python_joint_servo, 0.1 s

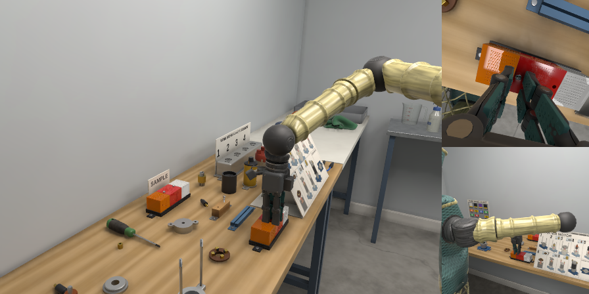R joints 94 57 66 125 79 71 67, 573 -230 937, 0 0 -100, 4 -100 0, 17. Torso joints 775. Camera 284 647 1435, 45 -84 -31, -88 -48 3
arm.servo_j([1.635, 1.001, 1.144, 2.187, 1.378, 1.246, 1.171])
arm.gripper.move(0.017)
torso.move(0.775)

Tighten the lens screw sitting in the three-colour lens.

arm.servo_j([1.663, 1.005, 1.113, 2.183, 1.390, 1.231, 0.733])
torso.move(0.773)
